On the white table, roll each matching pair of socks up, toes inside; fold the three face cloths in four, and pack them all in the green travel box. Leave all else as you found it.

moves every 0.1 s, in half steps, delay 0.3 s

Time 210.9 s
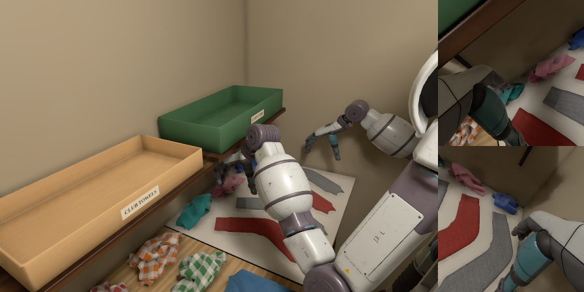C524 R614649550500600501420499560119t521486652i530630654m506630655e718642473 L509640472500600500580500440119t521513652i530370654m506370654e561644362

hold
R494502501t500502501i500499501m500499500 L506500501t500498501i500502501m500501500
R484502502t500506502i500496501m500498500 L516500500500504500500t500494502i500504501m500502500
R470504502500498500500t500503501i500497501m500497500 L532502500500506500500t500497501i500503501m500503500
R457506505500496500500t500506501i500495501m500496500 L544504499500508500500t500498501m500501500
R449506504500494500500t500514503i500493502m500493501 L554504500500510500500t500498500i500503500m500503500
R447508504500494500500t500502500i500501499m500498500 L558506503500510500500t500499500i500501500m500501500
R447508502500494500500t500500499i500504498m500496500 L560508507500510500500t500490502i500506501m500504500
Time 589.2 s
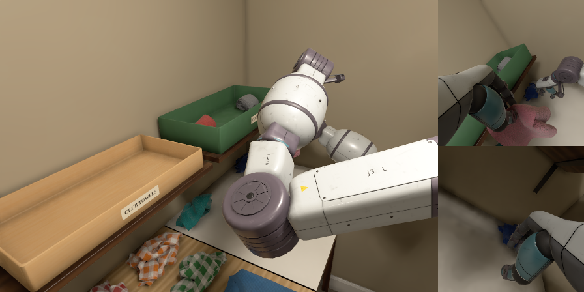C524 R561658551483598513422479559040t522528653i530588654m505589654e677643463 L552575481492597521532523408006t520453652i530426654m506427654e515576351

L496418514506488503500e495456540
L496422514506488503500e495456540
L496424516506488503500e497456540
L496428520506486503500t502493498e501456540
L489428527505486505500e503454543
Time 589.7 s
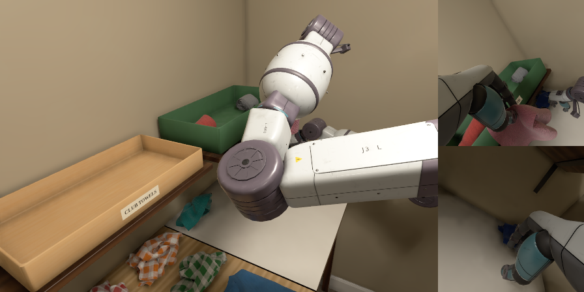C524 R561658551483598513422479559040t522528653i530588654m505589654e677643463 L551555484488596525540528413006t520453652i530427654m506427654e514565361

L482428534507484505500e505450545
L471434543507484505500
L462438550507482505500
L457450555505482505500
L455468557505482505500
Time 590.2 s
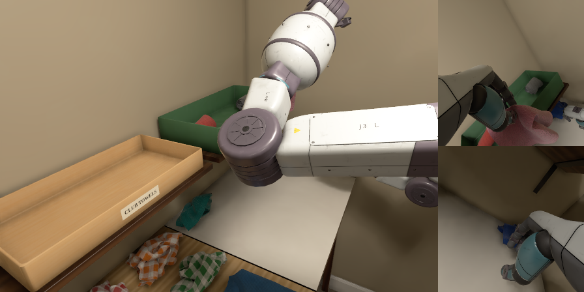C524 R561659551484598513422479559040t522528653i530588654m505589654e678644463 L547537491483594528550533420006t519453651i530427654m506427654e515554372

L453486557504484504500
L449496556504484504500e512482532
L445500558504484502500e512484532
L441502559504484502500e514486534
L440506563504484502500e518488536
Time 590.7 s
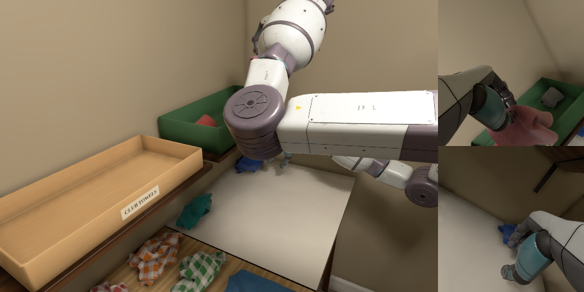C524 R561658551483598513422479559040t522528653i530588654m505589654e678644463 L536529506476593528560537429006t519453651i530427654m506427654e518546383

L438504563504484504500
L440502561504484504500
L441508557502486502500
L445514556502488502500
L447516552504488502500e520492533
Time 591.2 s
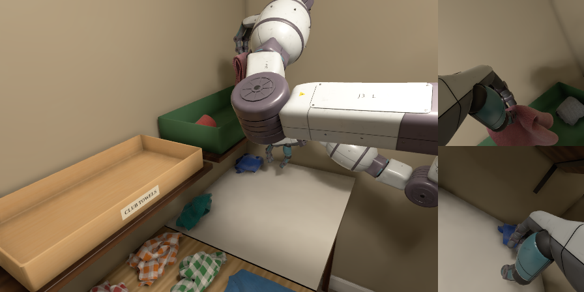C524 R561658551483598513422479559040t522528653i530588654m505589654e677643463 L521530521471592526569539439006t519453651i530427654m506427654e523542392

L450530550504488504500e521498531
L452542549504488504500e521506531
L454556549502490502500e523516531
L454560545502490502500e523518529
L463554538502492502500e519516522
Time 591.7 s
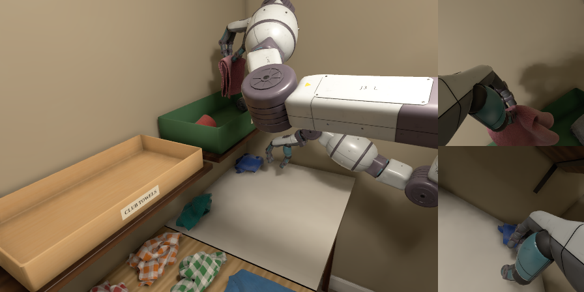C524 R561658551483598513422479559040t522528653i530588654m505589654e677643463 L508535534467591523574541447006t519453651i530427654m506427654e529541401

L475542527
L486526512502498502500
hold
hold
hold
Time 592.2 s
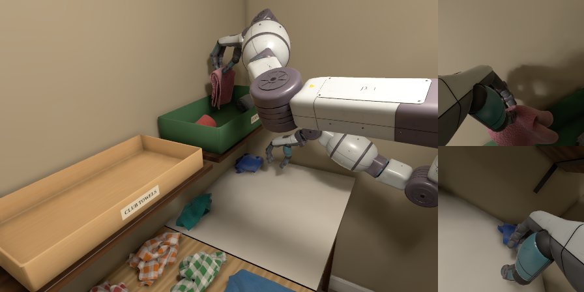C524 R561658551483598513422479559040t522528653i530588654m505589654e677644463 L499547542465591522577541452006t519453651i530427654m506427654e533544407

hold
hold
hold
hold
hold
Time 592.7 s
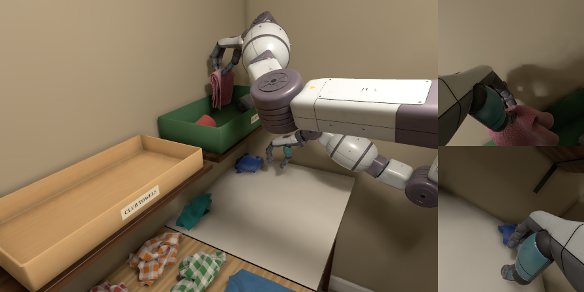C524 R561658551483598513422479559040t522528653i530588654m505589654e678644463 L499547542464591522577542452006t519453651i530427654m506427654e533544406

L500500500
hold
hold
hold
hold
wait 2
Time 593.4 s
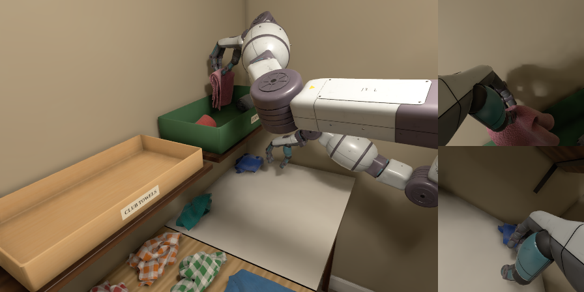C524 R561658551483598513422479559040t522528653i530588654m505589654e678644463 L499547542464591522577542452006t519453651i530427654m506427654e533544406

hold
hold
hold
hold
hold
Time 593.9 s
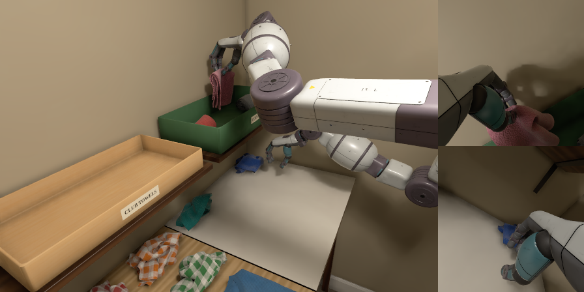C524 R561658551483598513422479559040t522528653i530588654m505589654e678644463 L499547542464591522577542452006t519453651i530427654m506427654e533544406

hold
hold
hold
hold
hold
L497506506
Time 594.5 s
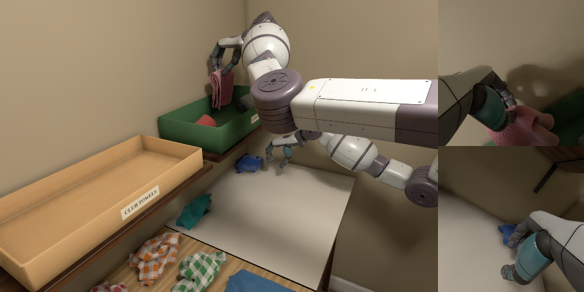C524 R561658551483598513422479559040t522528653i530588654m505589654e678644463 L499547542464591522577542452006t519453651i530427654m506427654e533544406

L495512511
L496524518
L496528520
L498532518
L501530512
L508532503500500498500
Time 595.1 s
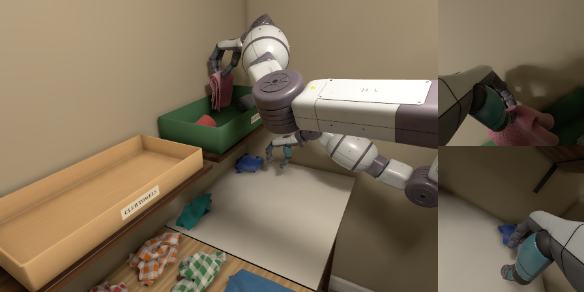C524 R561658551483598513422479559040t522528653i530588654m505589654e678644463 L499551545465591522577542452006t519453651i530427654m506427654e535546408

L512534497498500496500
L515534494497500494500
L515532494495500491500
L517530492495500491500e498508498
L519530490495500491500
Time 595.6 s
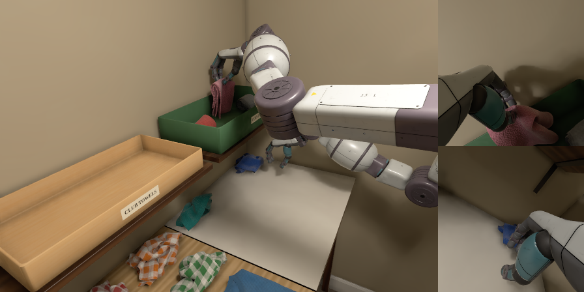C524 R561658551483598513422479559040t522528653i530588654m505589654e677644463 L501559546467592521578540451006t519453651i530427654m506427654e536550409

L520528488495500493500
L520526486495500491500
L520526486493500491500
L522526486493500491500
L522526486495500491500
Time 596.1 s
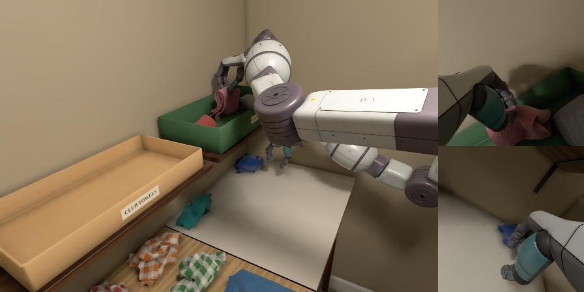C524 R561658551483598513422479559040t522528653i530588654m505589654e678644463 L506567543473595517580532450006t519453651i530427654m506427654e536553408

L522526484495500491500
L520526486495500491500
L522524486493500491500
L522526486493498491500t503493498
L522526486495500491500
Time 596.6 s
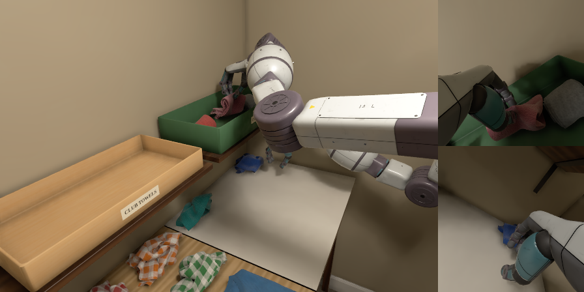C524 R561658551483598513422479559040t522528653i530588654m505589654e678644463 L511573539480597513582524448005t519453651i530428654m506427653e535557407

L522526488495500491500e498508496
L520524488495500491500
L522522486493500491500
L522526486493500491500
L519522490495500491500
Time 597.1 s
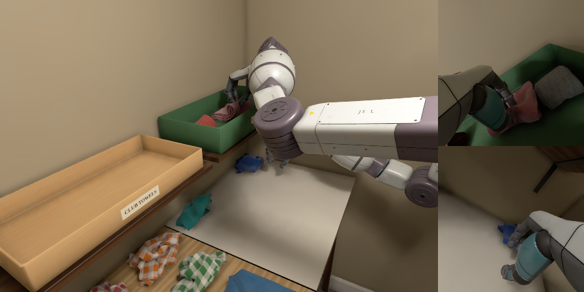C524 R561658551483598513422479559040t522528653i530588654m505589654e678644463 L517579536487599509584516447005t520453651i530428654m506427653e535560406

L513516493497500494500
L507508495
hold
hold
hold
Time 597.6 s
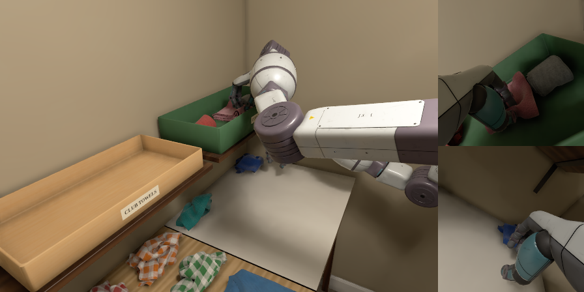C524 R561658551483598513422479559040t522528653i530588654m505589654e678644463 L521584533493600505584509447005t520453652i530428654m506427653e536563405

L502504500498500498500
L504506498496500496500
L506508499496500496500
L506508499
L506508499496500496500
L504508496
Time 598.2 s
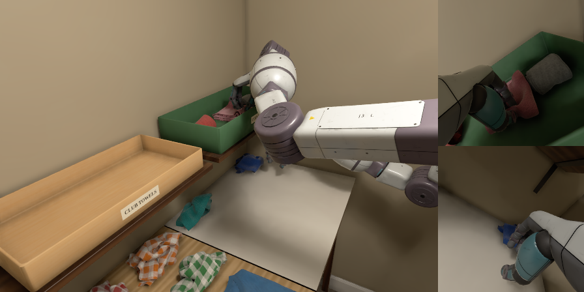C524 R561658551483598513422479559040t522528653i530588654m505589654e678644463 L522585533495600503584506447005t520453652i530428654m506427653e536563406

hold
hold
L500502500
hold
hold
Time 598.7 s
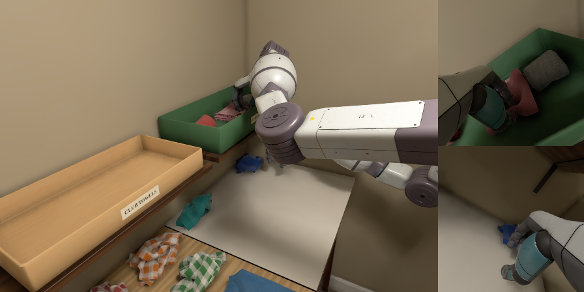C524 R561658551483598513422479559040t522528653i530588654m505589654e678644463 L523587532497600502584504447005t521453652i529428654m506427653e537564406

Lt502494499i500504499
Lt501499500i500501500m500500501
Lt501508501i500495501m500494501
L500500500t501506501i500497501m500497501
Lt501509501i500493501m500493501
L500498500502500500500t500503501i500496501m500497501
L500496500502500502500t500505500i500493500m500493500
L498494498t500501500i501496500m500497500
L498486500502500504500t500504500i501494499m500494500
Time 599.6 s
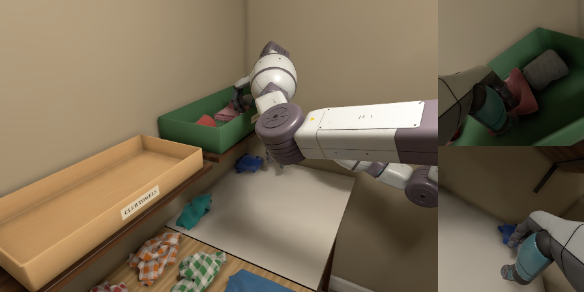C524 R561658551483598513422479559040t522528653i530588654m505589654e678644463 L523587532497600502584504447018t522461653i530423655m506422654e537564406

L498478502504500504500t500501500i500498500m500499500
L498470502504500504500t500505500i500497500m500497500
L498468502504500504500t500507500i499496500m500496500
L498478502t500508500i500495500m500494500
L500492502502500502500
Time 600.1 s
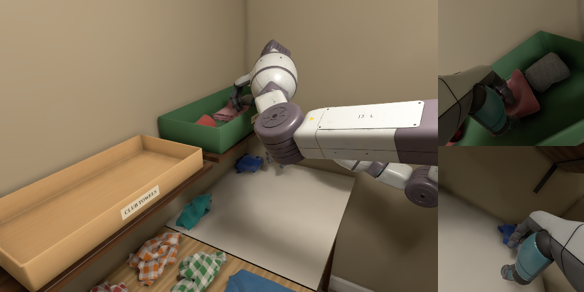C524 R561658551483598513422479559040t522528653i530588654m505589654e677644463 L522583533494600504584507447028t521465653i530416655m506417655e536563405

L500502500
Li500499500
hold
L500490500500500502500t500501500i500499500
L500472498502502504500e494480497
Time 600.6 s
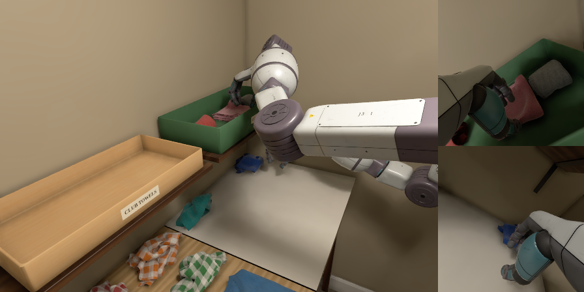C524 R561658551483598513422479559040t522528653i530588654m505589654e678644463 L522580533492599506584510447042t521473653i530411655m506411655e535562405

L501450494503504506500t500501500i500499500m500499500e487472492
L497432488505506509500t500501500i500499500
L495432477505508509500
L496438467507512509500
L501448454505514507500
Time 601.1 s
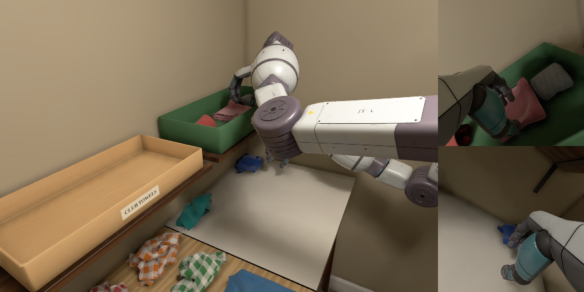C524 R561658551483598513422479559040t522528653i530588654m505589654e677643463 L522572532488599507583514446043t521474653i530410655m506410655e533557404

L510458435505516507500
L514468429505516505500e460506431
L514480433504514504500e465508437
L511490455500510502500
L507500479
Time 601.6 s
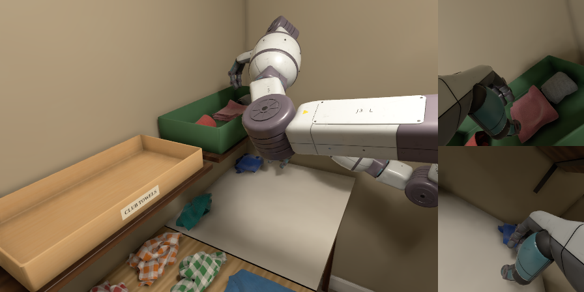C524 R561658551483598513422479559040t522528653i530588654m505589654e678644463 L522559521482597514575523438044t521474653i530410655m506410655e525557391

hold
hold
hold
hold
hold
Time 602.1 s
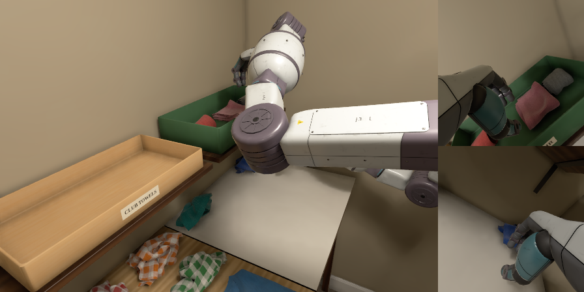C524 R561658551483598513422479559040t522528653i530588654m505589654e677644463 L524557514482597516571525434044t521474653i530410655m506410655e522558386

L498500500
hold
hold
hold
hold
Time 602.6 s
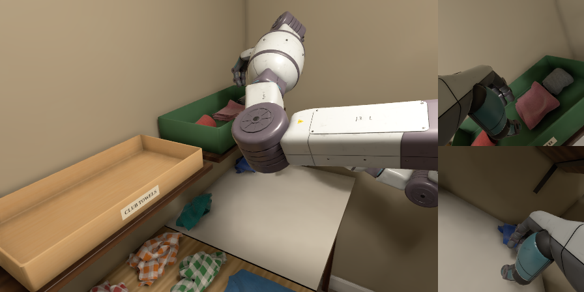C524 R561658551483598513422479559040t522528653i530588654m505589654e677644463 L524557513482597516571524434044t521474653i530410655m506410655e522558386

R496500504 L507500479502504498500
R493500507 L515500455502506498500
R489502511502498502500 L523504426502510496500
R484504512 L531504409505512495500e475528423
R484508516 L532508399505512493500e474532410
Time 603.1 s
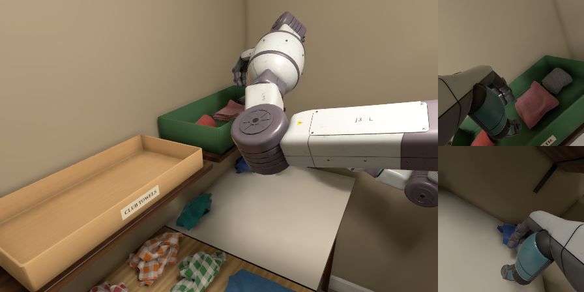C524 R560658552483598513422479559040t522528653i530588654m505589654e677643464 L525557510483597517570524433044t521474653i530410655m506410655e520559382

R482508518500498500500 L530508401507510493500e479532409
R484508518500496500500 L525512404507510491500
R484510518502496500500 L523516408507508489500
R482508520502496502500 L521518412508506487500
R480508520 L516522413508506487500
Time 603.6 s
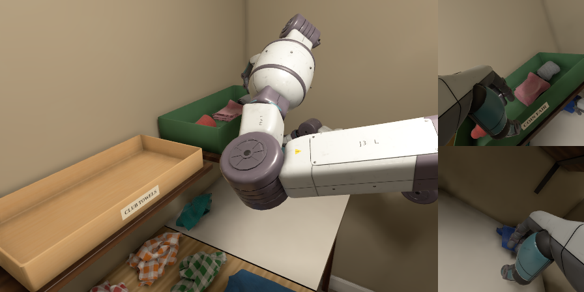C524 R556660556482598513421478557040t522528653i530588654m505589654e674641467 L533558487489596524564526428044t521474653i530410655m506410655e515568361

R480510520500498502500 L512534415510504485500
R478510519502498502500 L506550416514502484500
R475508521502496500500 L504564418516502482500e522558366
R475508523502496500500 L501574420516502480500t500499500i500501500m500501500
R475506523502496502500 L503580424517502478500
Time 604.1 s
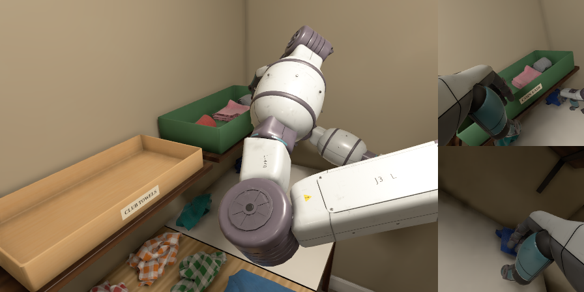C524 R551662561481597513420477555040t522528653i530588654m505589654e670639471 L537566466501594534564525427044t521474653i530410655m506410655e515580336

R475508521t500499500i500501500m500501500 L505586428517502478500
R478508519500496502500 L510586433518502480500
R480506518 L513586439518502480500
R484508516502498500500 L517584446516500480500
R482508514502498500500 L520584450514500482500e559510392
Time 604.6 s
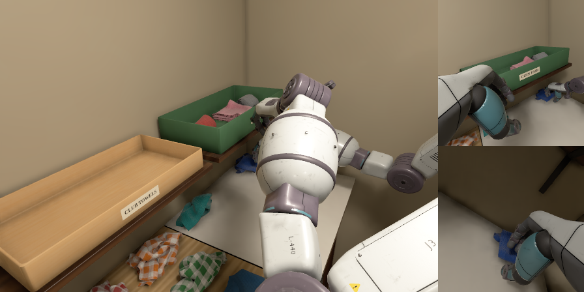C524 R545664566479597513418476552041t522527653i530589654m505589654e665635476 L538585448517587547567525430043t521473653i530411655m506411655e526593300

R482508514 L522584452516500482500i500501500
R484508514500498500500 L522586452516502482500
R484510512500498500500 L524590454516500482500
R486508512500498500500 L523590456516500484500
R487508511500498500500 L527594461516500482500t500499500m500501500
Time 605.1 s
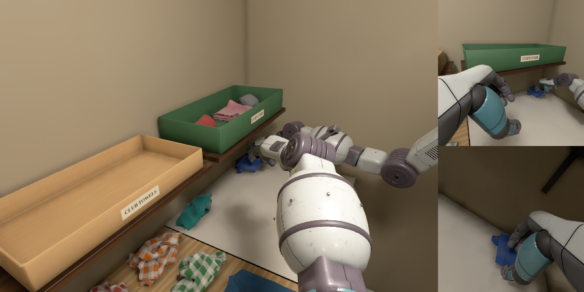C524 R541666570479597513417475551042t521527653i530589654m505589654e661632479 L544606435530575558571524433042t521473653i530411655m506411655e541596273

R489506511500498500500 L524592465514500482500
R491506509 L523578473512500485500
R493506505500498500500 L518558482509500491500
L511532491505500495500
hold
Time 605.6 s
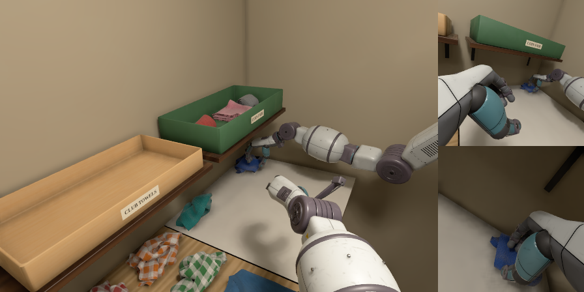C524 R538668573479597512416476549042t521527653i530589654m505589654e657629481 L550627426540562567574522436041t521473653i530412655m506411655e556598258

hold
hold
hold
hold
R500500500
R500504500 L502498500
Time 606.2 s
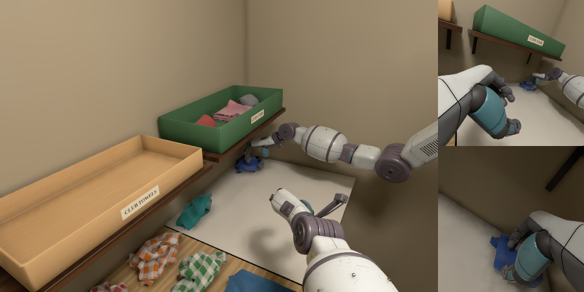C524 R538669573479597512416476549042t521527653i530589654m505589654e657629481 L552631425541560569574521437041t521473653i530412655m506412655e558599257

hold
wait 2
R500506500500500498500
R500512502498500498500
R498520502496500496500
R496524504497500494500
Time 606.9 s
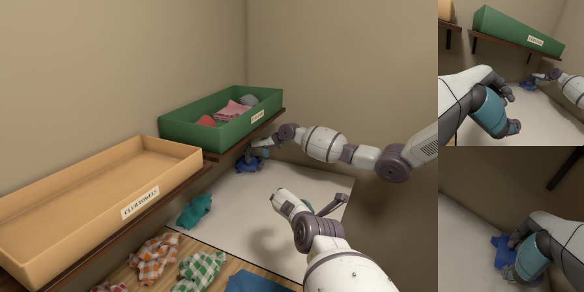C524 R538669573479597512416476549042t521527653i530589654m505589654e657629481 L552631425541560569574521437041t521473653i530412655m506412655e558600257

R496528502497500492500 L500500502
R496530502497500492500
R496524502497500494500
R498516502
R500510500498500498500m501500500
